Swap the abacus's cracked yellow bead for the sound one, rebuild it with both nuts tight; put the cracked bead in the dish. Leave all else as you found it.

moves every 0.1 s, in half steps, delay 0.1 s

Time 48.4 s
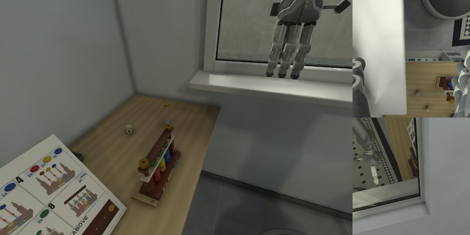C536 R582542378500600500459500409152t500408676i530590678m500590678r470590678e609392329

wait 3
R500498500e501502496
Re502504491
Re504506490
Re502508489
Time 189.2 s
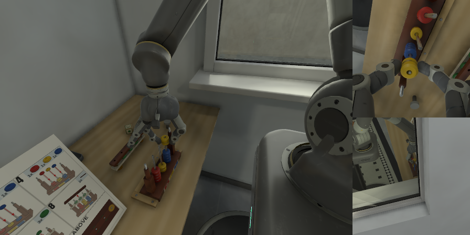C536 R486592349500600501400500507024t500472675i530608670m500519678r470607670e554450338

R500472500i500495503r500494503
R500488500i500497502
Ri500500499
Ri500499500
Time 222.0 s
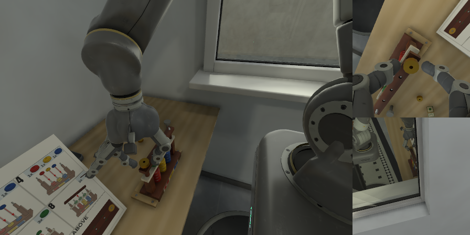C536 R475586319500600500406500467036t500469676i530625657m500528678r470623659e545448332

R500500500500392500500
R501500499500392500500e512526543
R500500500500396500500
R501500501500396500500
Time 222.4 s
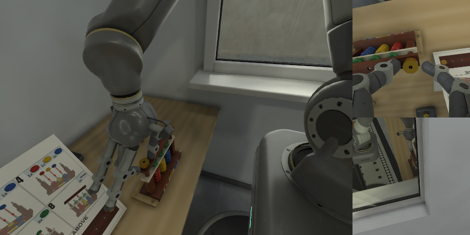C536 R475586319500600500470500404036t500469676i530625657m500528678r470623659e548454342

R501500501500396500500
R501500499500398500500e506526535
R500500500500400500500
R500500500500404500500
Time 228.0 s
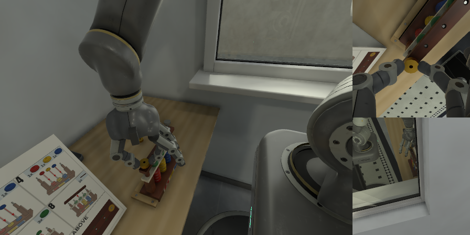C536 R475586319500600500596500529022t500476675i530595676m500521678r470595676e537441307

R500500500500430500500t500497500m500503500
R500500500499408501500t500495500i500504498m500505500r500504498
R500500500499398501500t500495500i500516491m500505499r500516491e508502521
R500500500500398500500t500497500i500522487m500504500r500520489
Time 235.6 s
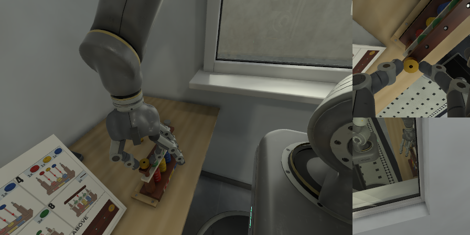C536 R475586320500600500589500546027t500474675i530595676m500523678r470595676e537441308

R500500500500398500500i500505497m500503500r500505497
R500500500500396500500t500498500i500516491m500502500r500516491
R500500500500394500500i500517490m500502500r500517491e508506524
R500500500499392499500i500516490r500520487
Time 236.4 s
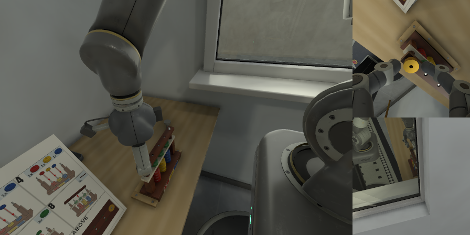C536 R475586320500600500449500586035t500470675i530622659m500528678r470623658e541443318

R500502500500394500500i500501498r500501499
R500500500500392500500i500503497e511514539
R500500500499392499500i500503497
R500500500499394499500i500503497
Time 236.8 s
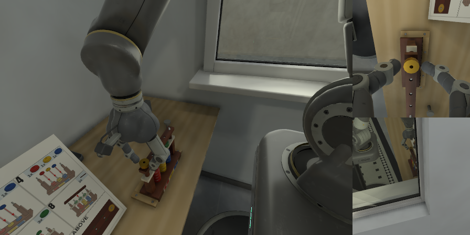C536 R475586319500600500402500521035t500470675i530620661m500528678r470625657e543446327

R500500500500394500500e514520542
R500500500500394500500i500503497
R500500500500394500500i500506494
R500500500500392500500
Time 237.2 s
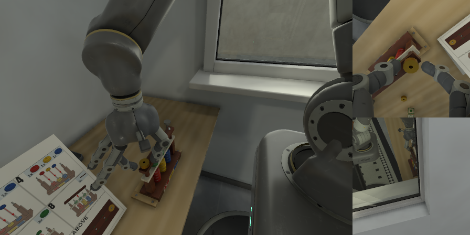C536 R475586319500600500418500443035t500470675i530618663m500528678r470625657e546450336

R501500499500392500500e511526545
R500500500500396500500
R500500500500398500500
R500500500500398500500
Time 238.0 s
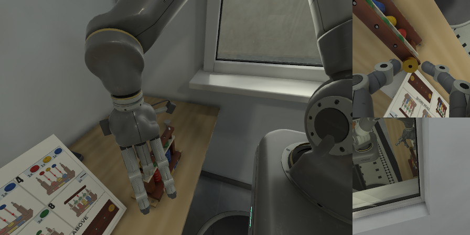C536 R475586319500600500559500419035t500470675i530619662m500528678r470625657e550461352

R500500500500422500500
R500500500500444500500e501516517
R500500500500474500500
hold
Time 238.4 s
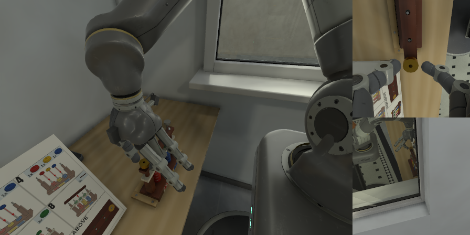C536 R475586319500600500591500459035t500470675i530619662m500528678r470625657e551464355

R500500500
hold
Rt500506500m500493500
Rt500500501m500499500
Rt500505499i500504496m500492498r500497503
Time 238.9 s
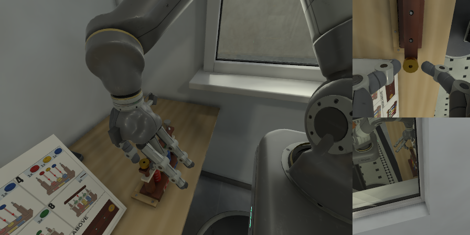C536 R475586319500600500591500459030t500472675i530619662m500525678r470625657e551464355

Rt500504500i500506495m500496500r500501500
Rm500497501
Rt500499500m500501501r500501499
Rt500504498i500501499m500492497r500498502
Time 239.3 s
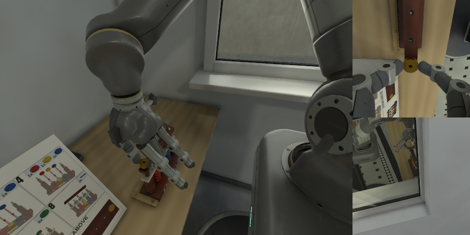C536 R475586319500600500591500459024t500475676i530623659m500522678r470624657e551464355

Rt500510497i500495504m500485494r500495505
Rt500513495i500491507m500481492r500491507
Rr500491507
R500500500500512500500t500513496i500492506m500481493r500492506
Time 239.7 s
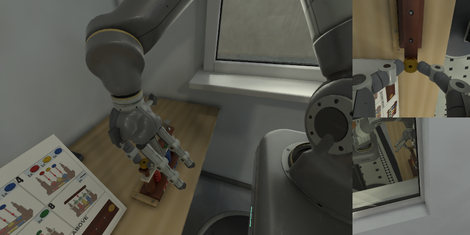C536 R475586319500600500591500459021t500476675i530617663m500520677r470617664e551464355

R500500500500538500500i500492505r500492505
R500500500500564500500i500492505r500492505
R500500500500582500500i500492505r500492505
R500500500500594500500i500492505r500492505e494482476
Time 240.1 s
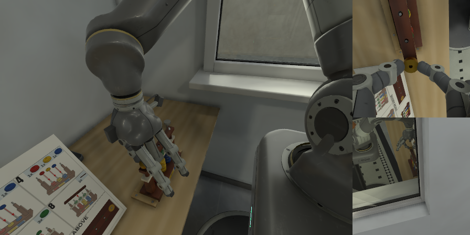C536 R475586319500600500565500424020t500477675i530607670m500520677r470606671e550460351

R500500500500600500500i500492505r500493504
R500500500500602500500i500492504
R500500500500602500500
R500500500500602500500r500498501e491480471
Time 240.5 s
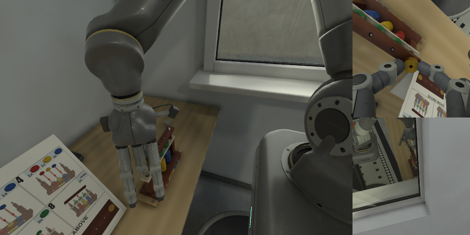C536 R475586319500600500503500400020t500477675i530598675m500520677r470600675e548455344

R500500500500604500500i500497501r500498501
R500500500499606499500
R500500500500606500500
R500500500500606500500
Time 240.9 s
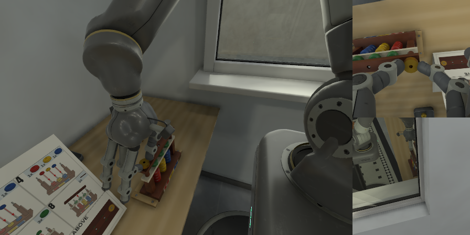C536 R475586319500600500430500428020t500477675i530595676m500520677r470598675e545450336

R500500500500608500500e491480462
R500500500499608501500
R500500500499606501500
R501500499500606500500
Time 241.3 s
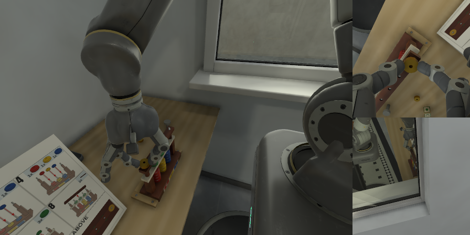C536 R475586320500600500400500503020t500477675i530594676m500520677r470598675e543446327

R500500500500606500500e488486465
R500500500500606500500
R501500499500606500500
R501500499500606500500
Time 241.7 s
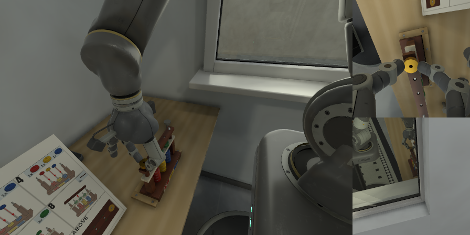C536 R475586320500600500434500575020t500477675i530594676m500520677r470598675e540443319

R500500500500608500500e493494475
R500500500500608500500
R501500499500606500500
R501500499500606500500
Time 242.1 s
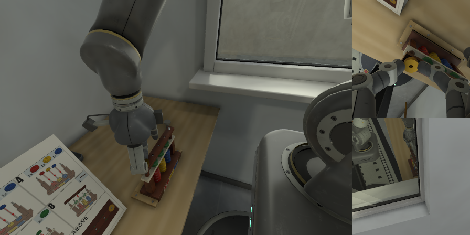C536 R475586320500600500510500600020t500477675i530594676m500520677r470598675e539442313

R500500500500606500500
R500500500500604500500e494498486
R500500500501588499500
R500500500501568499500
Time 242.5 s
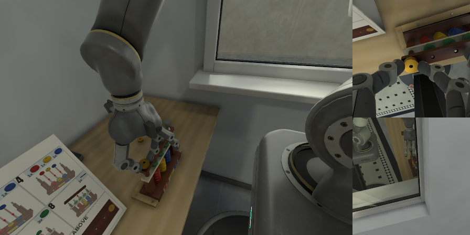C536 R475586320500600500582500557020t500477675i530594676m500520677r470598675e537441309

R500500500501538501500
hold
R500500500500500500500
hold
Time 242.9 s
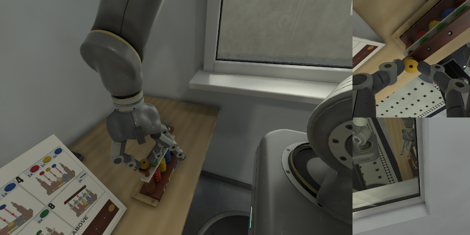C536 R475586320500600500591500542020t500477675i530594676m500520677r470598675e537441308

Rt500509497m500485495r500499500
R500500500500496500500t500503499m500495498
R500500500500490500500t500499500m500501500r500501500
R500500500500476500500t500498500m500502500r500501500
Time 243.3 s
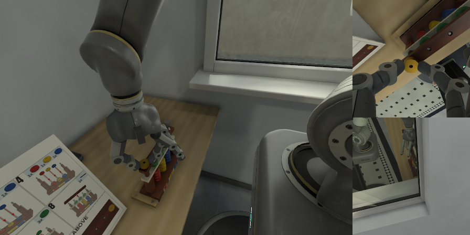C536 R475586320500600500589500545022t500476675i530594676m500521678r470597676e537441308

R500500500500458500500t500497500m500503500
R500500500500430500500t500496500m500503500
R501500501500406500500t500495500i500514493m500505500r500513492e507504522
R500500500500398500500i500520489r500519488
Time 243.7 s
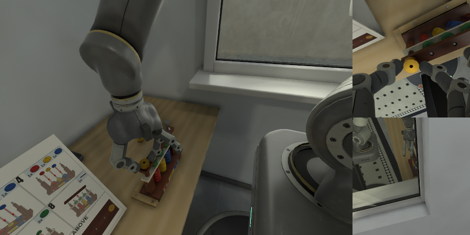C536 R475586319500600500563500577029t500473675i530595676m500525678r470598675e538441311

R500500500500396500500i500522486r500520487
R500500500500394500500i500516489r500514490
R500500500500394500500i500511492r500508493e509508529
R500500500500392500500i500506495r500504496
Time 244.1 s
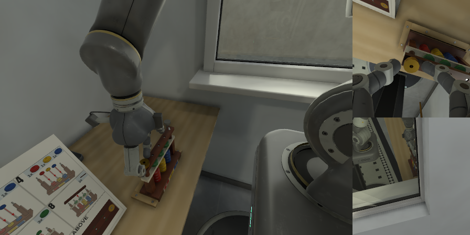C536 R475586319500600500488500599036t500470675i530620661m500528678r470621660e539442316

R500500500500390500500r500504496
R500500500500390500500i500502498r500505496
R500500500499392499500i500503497e511514539
R500500500499392499500r500504496
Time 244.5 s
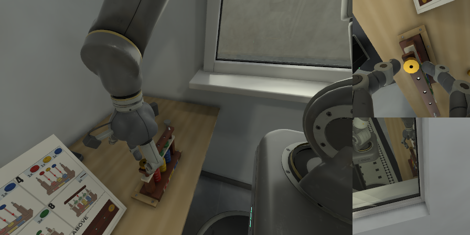C536 R475586319500600500418500557036t500470675i530622659m500528678r470622659e542444323

R500500500500392500500i500504496e512516543
R500500500500392500500r500501499
R500500500500392500500
R500500500500392500500e512522543
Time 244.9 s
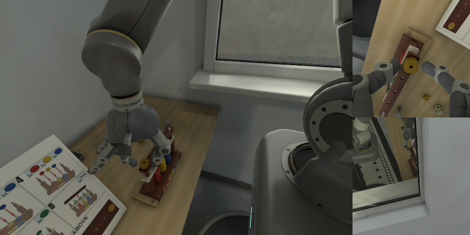C536 R475586319500600500403500478036t500470675i530622659m500528678r470625657e544448332

R501500499500392500500
R500500500500392500500
R500502500500394500500e509526543
R500500500500396500500
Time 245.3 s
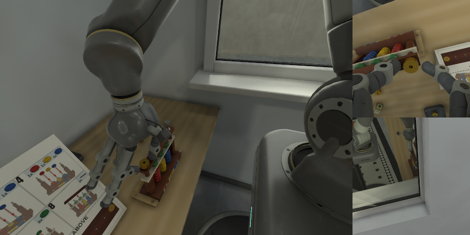C536 R475586319500600500451500413036t500470675i530622659m500528678r470625657e547453342

R500500500500398500500
R500500500500400500500
R500500500500400500500e506526532
R500500500500402500500
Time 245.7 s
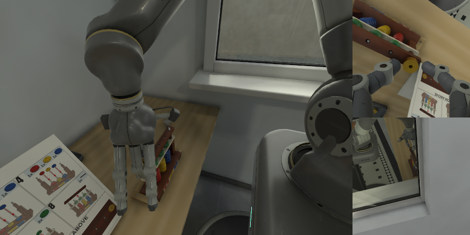C536 R475586319500600500527500404036t500470675i530622659m500528678r470625657e549459349

R500500500500406500500
R501500499501416501500
R500500500501436501500e504516517
R500500500500466500500
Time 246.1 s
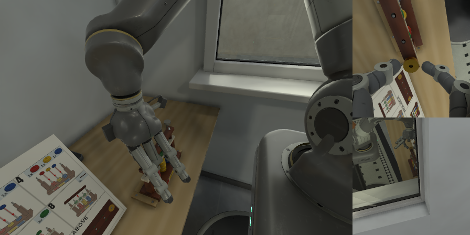C536 R475586319500600500581500442036t500470675i530622659m500528678r470625657e550463354

hold
hold
Rt500501500i500503497m500499500
Rt500509500m500491500
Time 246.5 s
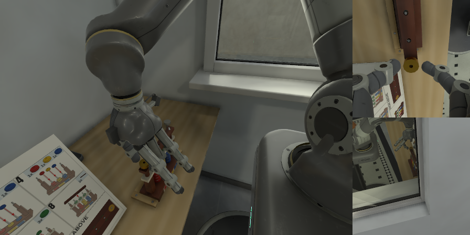C536 R475586319500600500586500450036t500470675i530622659m500528678r470625657e550463354

Rt500501500i500502498m500497499r500499501
Ri500503497m500499500r500499500
Rt500504500m500496500
Rt500504501m500497501r500501499
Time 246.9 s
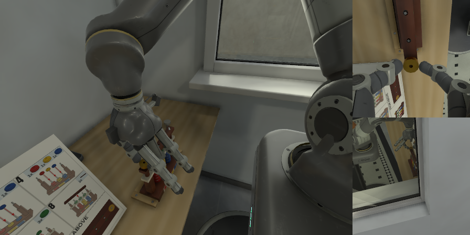C536 R475586319500600500586500449029t500472675i530621661m500524678r470623658e550463354

Rt500504500m500496500
Rt500501499
Rt500506497i500502498m500489496r500496504
Rt500511496i500498502m500482493r500493506
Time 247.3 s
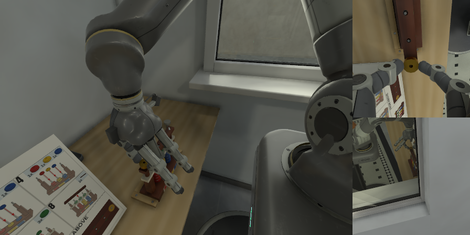C536 R475586319500600500586500449023t500475675i530620661m500521678r470624657e550463354

Rt500514495i500494505m500479491r500493506
R500500500500520500500i500493505r500492506
R500500500500548500500i500492506m500479492r500492506
R500500500500572500500r500492506
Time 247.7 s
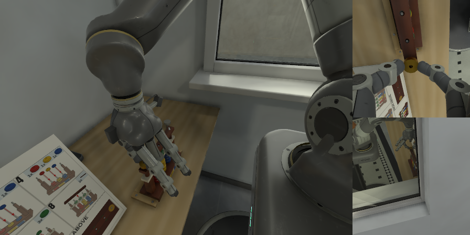C536 R475586319500600500576500435021t500476675i530612667m500520677r470615665e550462353

R500500500500588500500i500494504r500492505
R500500500500598500500i500497502r500492505e493480475
R500500500500602500500i500498501r500492505
R500500500500602500500i500498501m500480492r500492505
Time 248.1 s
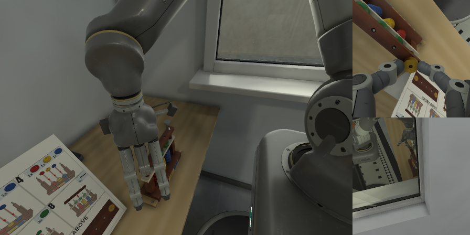C536 R475586319500600500514500401021t500476675i530608670m500520677r470605671e548457347

R500500500500604500500i500497501r500493504
R500500500500604500500i500496502e493480469
R500500500500602500500i500495503
R500500500500602500500i500494503r500498501
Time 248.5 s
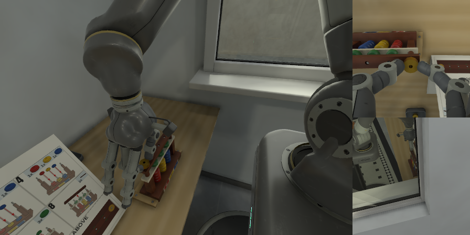C536 R475586319500600501440500420021t500476675i530603673m500520677r470599675e546452339

R500500500500606500500
R500500500499608501500
R500500500499608501500i500497501r500499500
R500500500500608500500e490484464
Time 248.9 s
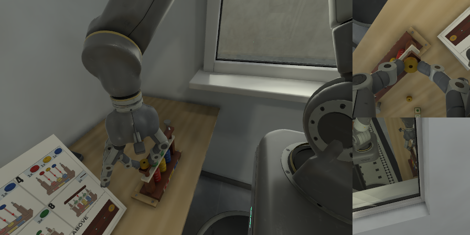C536 R475586320500600500400500490021t500476675i530597675m500520677r470597676e543447329

R500500500500608500500i500497501r500499500
R501500499500608500500r500498501
R501500499500606500500
R500500500500608500500e491490471
